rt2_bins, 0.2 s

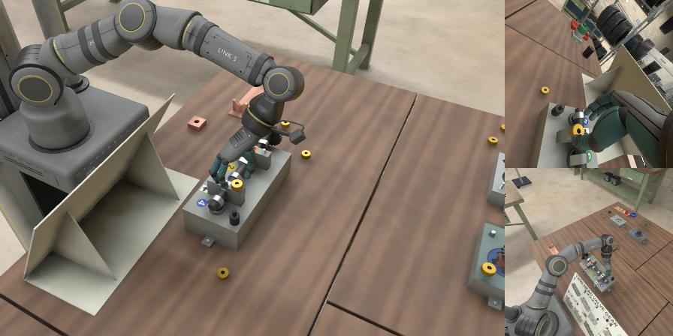R 522 29 997, 0 0 -100, -59 -80 0, 37, tips 13 14 104, 18 64 105, 3 65 105. Base. Camera 836 -501 1635, -33 63 -70, 88 47 0

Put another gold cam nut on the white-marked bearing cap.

0 134 110 137 128 128 155 136 128 128 128 128 128 128 128 128 128 128 128 128
